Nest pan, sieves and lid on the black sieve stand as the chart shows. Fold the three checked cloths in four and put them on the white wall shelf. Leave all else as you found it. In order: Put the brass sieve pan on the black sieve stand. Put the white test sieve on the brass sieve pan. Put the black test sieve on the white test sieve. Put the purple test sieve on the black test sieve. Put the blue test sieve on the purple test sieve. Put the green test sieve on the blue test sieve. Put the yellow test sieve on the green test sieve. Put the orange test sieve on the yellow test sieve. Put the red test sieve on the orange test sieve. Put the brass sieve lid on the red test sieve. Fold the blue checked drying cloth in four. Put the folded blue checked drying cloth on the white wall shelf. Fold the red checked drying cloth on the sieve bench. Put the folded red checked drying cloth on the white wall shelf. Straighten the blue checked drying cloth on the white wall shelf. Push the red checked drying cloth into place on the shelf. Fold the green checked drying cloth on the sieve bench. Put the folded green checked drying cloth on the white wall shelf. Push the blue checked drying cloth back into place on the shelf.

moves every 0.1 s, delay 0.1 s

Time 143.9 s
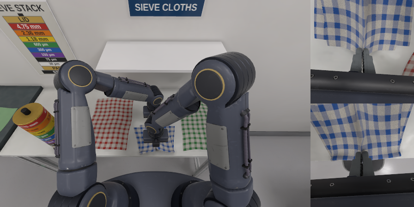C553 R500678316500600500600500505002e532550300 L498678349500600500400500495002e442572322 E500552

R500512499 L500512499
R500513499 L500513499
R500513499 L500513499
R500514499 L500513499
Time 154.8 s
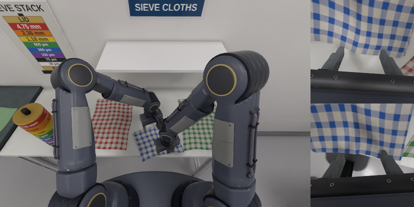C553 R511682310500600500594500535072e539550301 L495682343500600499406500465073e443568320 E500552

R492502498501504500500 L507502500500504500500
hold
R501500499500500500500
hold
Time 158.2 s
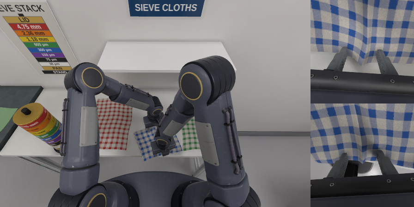C553 R508690310500600500596500529060e526555304 L498690344500600500404500470060e447575325 E500552

hold
R501504499
hold
R501504499499500501496 L500504499500500500496
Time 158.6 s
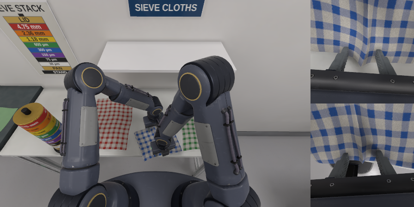C553 R508690310500600501596499529055e526555304 L498690344500600500405500470055e447575325 E500552

hold
R500504499500500500500
hold
R500504499499500501495 L499504498500500500495
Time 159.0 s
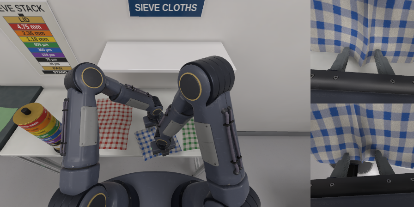C553 R508690310501600501596499529051e526555304 L498690344500600500404500470051e447575325 E500552

hold
hold
hold
R500504499500500501496 L500504499500500500496
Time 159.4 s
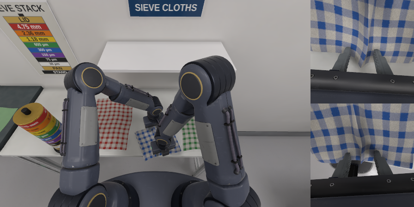C553 R508690310500600500596500529047e527555304 L498690344500600500404500470047e447575325 E500552

hold
hold
hold
R500504499499500500495 L499504498500500500496
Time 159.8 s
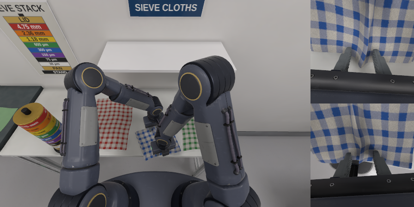C553 R509690310500600501596500529043e526555304 L498690344500600500404500471043e447575325 E500552

hold
R500504499500500501500
hold
hold
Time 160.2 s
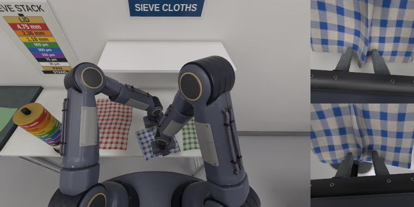C553 R509690310500600501596500529039e526555304 L498690344500600500404500471039e447575324 E500552

hold
R500504499499500501494 L500504499500499500493
hold
L499504498500500500500
L499504498500500500504
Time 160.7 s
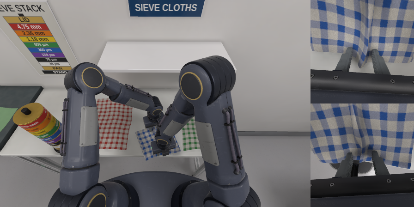C553 R509690310500600500596500529039e527555304 L498690344500600500405500470039e447575325 E500552

hold
L500504499
R500504498500500500493 L500504499500500500494
hold
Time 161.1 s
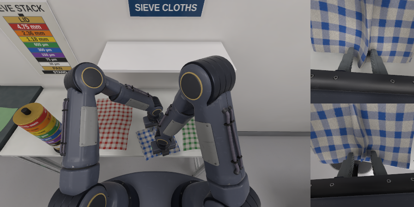C553 R509690310500600500596500529033e527555304 L498690344500600500405500470034e447575324 E500552

L500504499500500500493
hold
hold
hold
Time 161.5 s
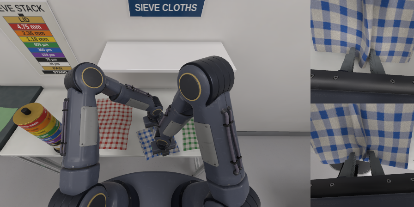C553 R509690310501600501596499529027e526555304 L498690344500600500405500470027e447575324 E500552

R500504499499500501494 L499504498500500500494
hold
hold
hold
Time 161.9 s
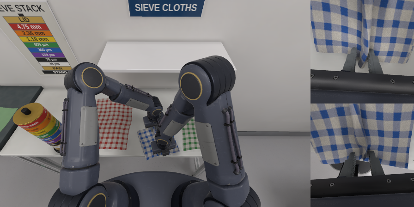C553 R509690310500600500596500529027e527555304 L498690344500600500405500470021e447575324 E500552

hold
hold
R499504498500499500494 L499504499500500500494
hold
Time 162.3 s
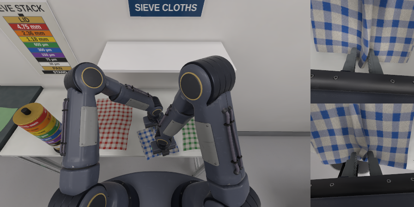C553 R509690310500600500596500529017e526555304 L498690344500600500405500470021e447575324 E500552

R500504498499500501500
R500504499
hold
hold
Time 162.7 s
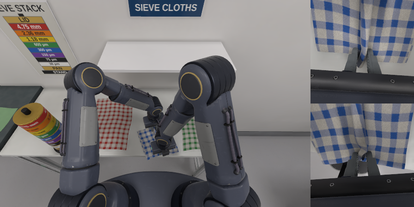C553 R509690310500600500596500529016e527555304 L498690344500600500405500470017e447575324 E500552

R500504499500500500494 L499504498500500500493
hold
R500504498499500501494 L500504499
hold
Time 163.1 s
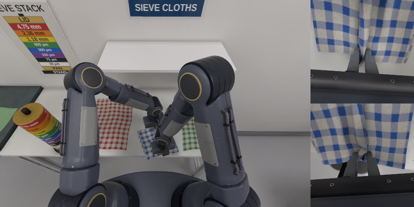C553 R509690310501600501596499529016e526555304 L498690344500600500405500470010e447575324 E500552

hold
R500504499500500500500
L500504499500500500504
hold
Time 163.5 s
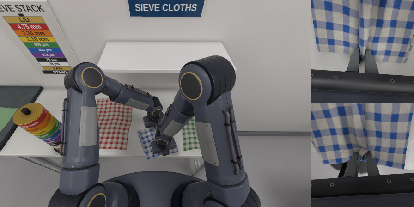C553 R509690310500600501596500529012e526555304 L498690344500600500405500470010e447575324 E500552

R499504498499500501495 L500504499500500500497
hold
R500504499
hold
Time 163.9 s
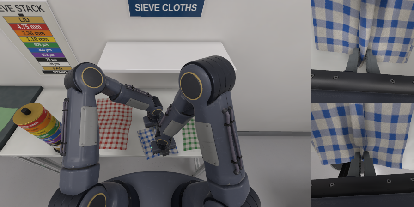C553 R509690310500600500596500529006e527555304 L498690344500600500405500470006e447575324 E500552

hold
R500504499500499500490
hold
hold
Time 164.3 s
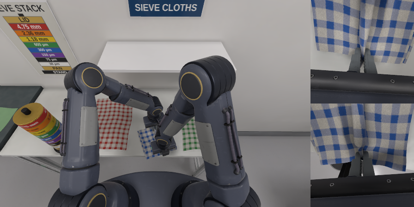C553 R508690310500600501595500530003e526555304 L498690344500600500405500470006e447575325 E500552

hold
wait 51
R500500499 L499500498
R501496499 L499495498
R501490499 L499489499500499500495
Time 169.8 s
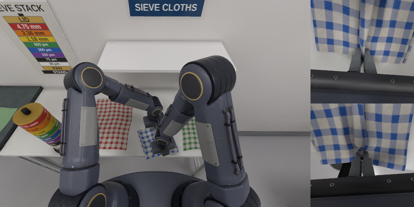C553 R509689310500600500595500530003e528555303 L498689344500600500405500470005e447574324 E500552

R502485499500498500500 L499485499500498500500
R502483500500496500500 L498484499500497500500
R503483502500496500500 L497483500500496500500
R503484502500496500500 L497484500500495500500
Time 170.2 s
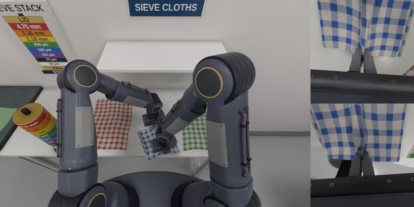C553 R509683310500600500594500533003e533551302 L497683344500600500406500467004e445571322 E500552

R503485502500495500500 L498484500500495500500
R502488501500496500500 L499488499500497500500
R501492500500498500500 L499492499500498500500
R500496500500499500500 L499495499
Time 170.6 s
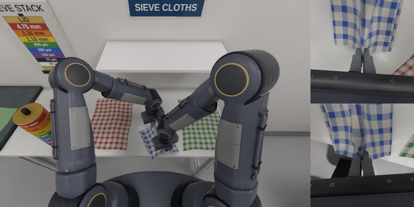C553 R510677311500600500592500539003e541548299 L496677344500600500408500461004e443567319 E500552

hold
R500500499
hold
R500499499500499500500 L500499499500499500500
R502492500500496500500 L498493499500496500500
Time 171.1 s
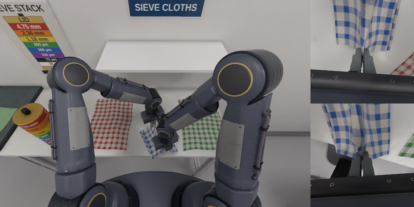C553 R510676311500600500592500540003e543547299 L496676344500600500408500460004e443566318 E500552

R505485502500492500500 L497485498501492500500
R509477503500488500500 L496477496501488500500
R510471505500486500500 L494472495500485500500
R510469506500485500500 L494469496499485500500
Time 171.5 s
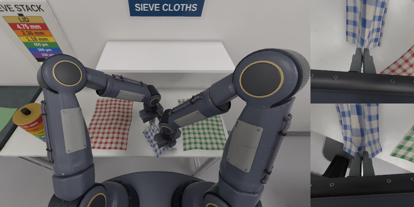C553 R513669312500600500586500552003e550545295 L494669343500600501415501448004e441562314 E500552

R510469507500484500500 L494468496499485500500
R510468508500484500500 L495467495500484501500
R510467509500484499500 L496466495500484500500
R509468509502485498500 L496468496501485499500
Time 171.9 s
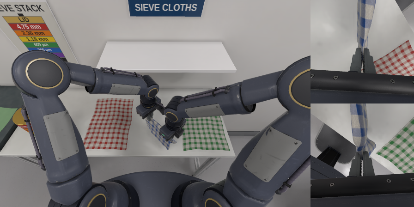C553 R517654316499600500571500571003e564542286 L492654341500600500430500429004e437554306 E500552

R507470511503485497500 L496471497503486498500
R507472512504485496500 L496472497505486497500
R507473512506486496500 L497472497506485496500
R507473512507486497500 L498472497506486496500
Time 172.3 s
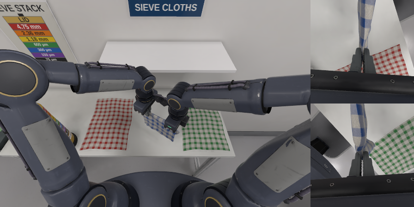C553 R521641322503600506553493585003e569539278 L490641340503600506447507415004e434547296 E500552

R506471513507486497500 L499471497506486497500
R507470514506486496500 L499470498506486497500
R506470514507486497500 L499470498507486497500
R505470514507486498500 L499471498507486498500
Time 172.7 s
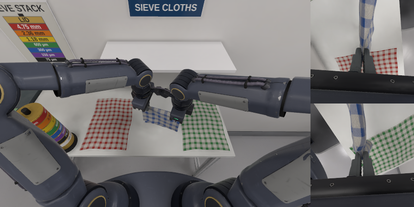C553 R524629328506599516533483593003e572538271 L490629340506598517467518407004e431542285 E500552

R505469515507486498500 L500469498507486499500
R504470516507486498500 L501470499507486499500
R504470516508486499500 L501470499507485499500
R503470516508487499500 L501469500508487499500
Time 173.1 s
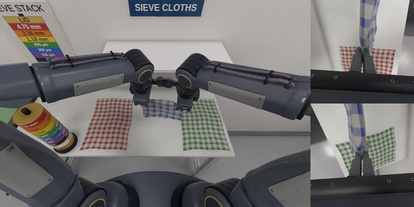C553 R526615335503596528512472595003e575537264 L490616339503596528488528405004e430538276 E500552

R502469515508490499500 L502468502508490499500
R502465515510494499500 L502465507509494500500
R502462514511498500500 L502463512511498500500
R502462514511500500500 L502462514512500500500
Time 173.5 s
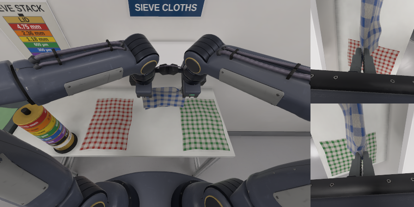C553 R527601342500591541500459591003e577537259 L491601342500591541500541409004e430537271 E500552

R502462515512500500500 L502462515512500500500
R502461517512500500500 L502461517512500500500
R502462518512500500500 L501462518512500500500
R501465522513500500500 L501465522512500500500
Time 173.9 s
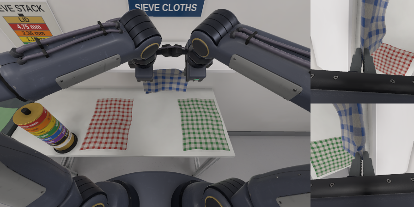C553 R528584350500583556500444583003e577537256 L492584350500583556500556417004e430537269 E500552

R501470527512500500500 L501471527512500500500
R501477533508500500500 L501477533509500500500
R501485536504500500500 L500484536
R500493537503500500500 L500493537502500500500
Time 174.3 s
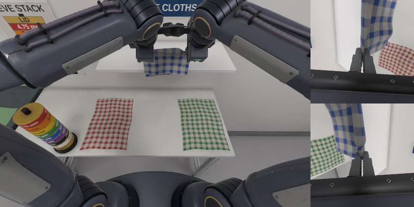C553 R528572365500575567500433575003e575537264 L492572365500574567500567426004e434537274 E500552

R500498538 L500498538
R500500538502500500500 L500500538502500500500
R500500537502500500500 L499500538502500500500
R500500538 L499500538502500500500
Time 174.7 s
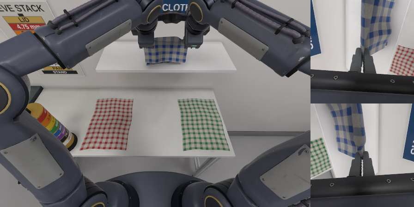C553 R528572380500573568500432573003e572539273 L492572380500573568500568427004e438539283 E500552

R500500538502500500500 L500500537502500500500
R500501538e491513534 L500500538502500500500
R500500538502500500500 L499500538502500500500
R500500538502500500500 L499500538502500500500
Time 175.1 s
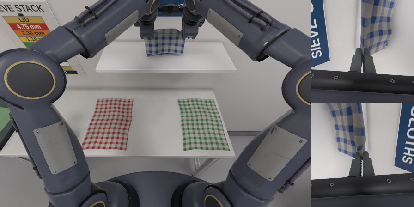C553 R528572400499572569500431572003e566545291 L492572399500572569500569428004e446546297 E500552

R500500536 L500500537502500500500
R500500529502500500500 L500500529502500500500
R500499520 L500500519
R499498508 L499498508
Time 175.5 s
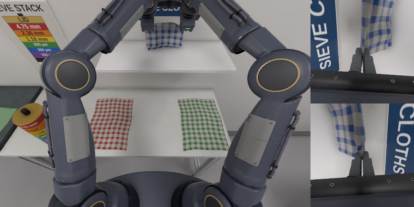C553 R528573413499571570500430571003e561551302 L492573412500571570500570429004e453554307 E500552

hold
R500499498
L500500498
hold
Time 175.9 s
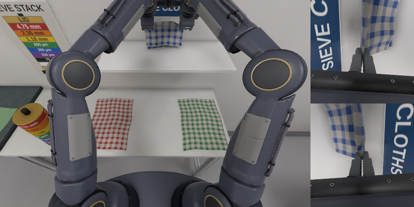C553 R528573413499571571500429571003e560551303 L492573413500571570500570429004e454554307 E500552

hold
hold
hold
R499499498 L500498498
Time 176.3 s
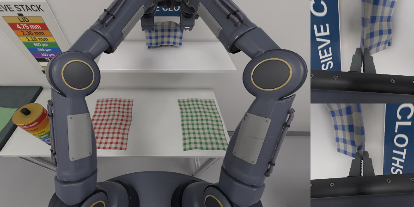C553 R528573413499571571500429571003e560551303 L492573413500571570500570429004e454554307 E500552

R499498498
L500498498501500500500
R499499499
hold
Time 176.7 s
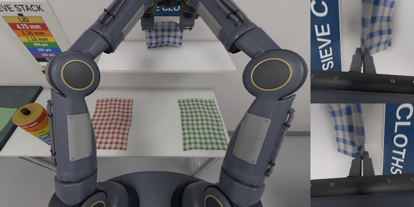C553 R528572413499571571500429571003e560551303 L492572413500571571500571429004e453554307 E500552

hold
hold
hold
hold
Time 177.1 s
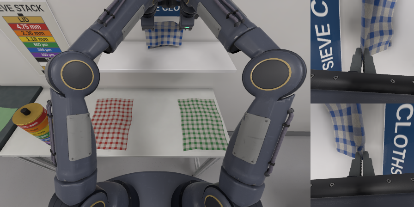C553 R528573413499571571500429571003e560551303 L492572413500571571500571429004e453554307 E500552

hold
hold
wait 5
R500501494 L500502495
R500504490 L500504490
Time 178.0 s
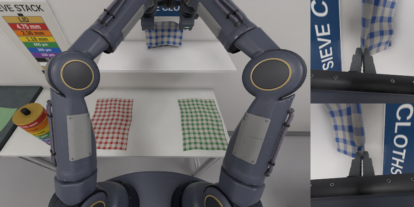C553 R528573413499571571500429571003e561551302 L492572413500571571500571429004e453554306 E500552

R500506485 L499506485
R499508482 L499508482e486493491
R499510482499500500500 L500511482499500499500e487494491
R500512482 L500512483498500499500e490494492
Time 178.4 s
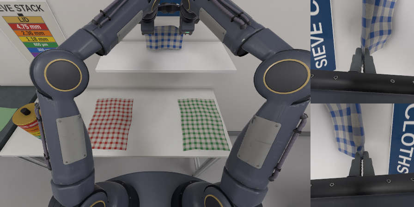C553 R528575408499571571500429571003e564548297 L492575408500570571500571430004e449550303 E500552

R500513483498500500500 L500513483498500500500
R500514484497500500500 L500514484498500500500
R499514484497500500500 L499514484497500500500
R499514484498500500500 L499514484497500500500
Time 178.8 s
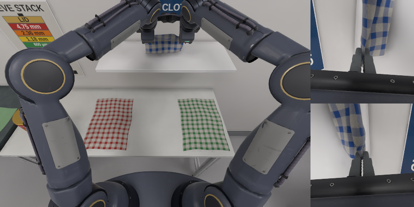C553 R528582400500573568500432573003e567545291 L492582400500573569500569427004e444547298 E500552

R500514484498500500500 L500514484497500500500
R500514484497500500500 L500514484498500500500
R500514485497500500500 L499514485498500500500
R500515485497500499500 L499515485497500500500
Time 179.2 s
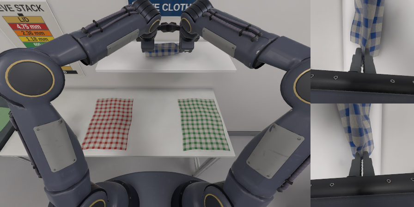C553 R528588395499575566500434575003e569544288 L492588395500575566500566425004e442545295 E500552

R500515485497500499500 L500514485497500500500
R499514486497500500500 L500514486497500500500
R500510489 L500511489
R500507491499500500500 L499508491498500500500
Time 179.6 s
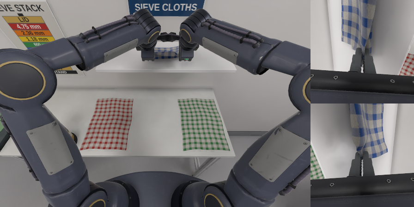C553 R528594389500578563500437578003e570543286 L492594389500578563500563422004e440544293 E500552

R500504495
L500500498
hold
hold
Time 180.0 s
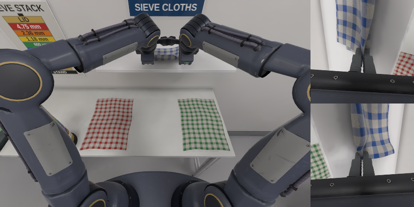C553 R528597387500579562500438579003e570542285 L492597387500579561500561421004e440544292 E500552

R500499498500500500518 L500500498500500500517
hold
L500499499
hold
hold
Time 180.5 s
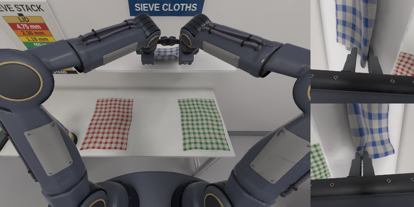C553 R528597387500579562500438579009e570542285 L492597387500579561500561421021e440544292 E500552

R499499499
hold
hold
hold
R500495493 L500495492501500500503
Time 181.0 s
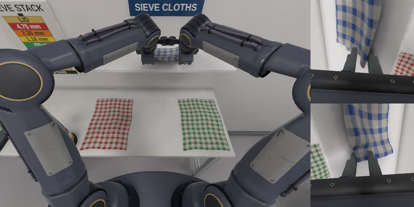C553 R528597387500579562500438579021e570542285 L492597387500579561500561421021e440544292 E500552

R500490485500500500506 L500490485501500500506
R500486476 L499486476500500500500
R501485471499500500511 L498485471498500500511
R503486468496500500500 L496486468496500500500
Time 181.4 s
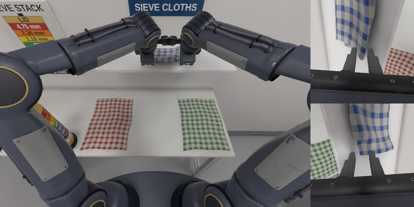C553 R528592378500579561500439579032e572540277 L492592378500579561500561421032e437541286 E500552

R505489467493500500505 L494489467494500500505
R506491467492500500500 L493491467493500500500
R507492466492500500504 L492492466492500500504
R508495467491500500500 L488495467491500500500
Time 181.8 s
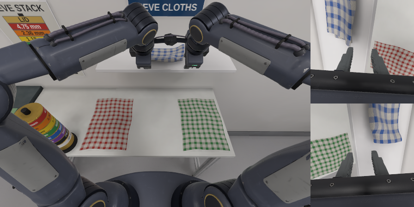C553 R531588366500584554500446584041e574538270 L490588366500584554500554416041e434539280 E500552

R509498469490500500504 L482498469490500500504
R509502472490500500500 L479502473489500500500
R510504473489500500504 L476504473488500500504
R510505474489500500500 L475505473489500501500
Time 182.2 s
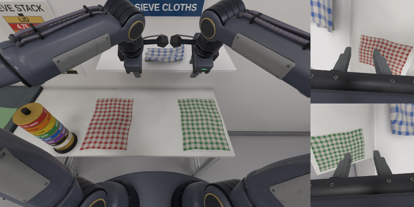C553 R535588353500591541500459591049e576538263 L482588353500591541500541409049e429538272 E500552

R509505475489500500500 L476505475490500501500
R507504480491500500500 L481504480491499500500
R505502486494500500500 L487502486494499500500
R503501493 L493501493497500500500
